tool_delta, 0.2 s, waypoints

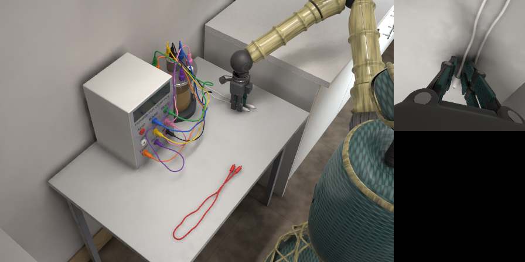R 198 1262 1216, 4 100 -2, 50 0 87, 21. Base. Camera 1283, 1 76 65, 100 -2 0

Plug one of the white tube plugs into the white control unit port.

R500500502500500500500 B500500500
